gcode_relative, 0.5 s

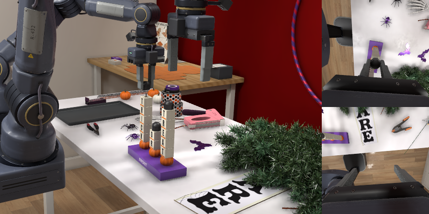R 321 -502 383, 0 0 -100, 0 -100 0, 110. L 469 -78 247, 0 0 -100, 100 0 0, 27. Base. Camera -251 -1272 571, 53 80 -27, 84 -54 3

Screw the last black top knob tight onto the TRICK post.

T2 G91 G1 X0.3 Y-3.5 Z-1.4 A0.1 B0.2 C0.7 S22.6
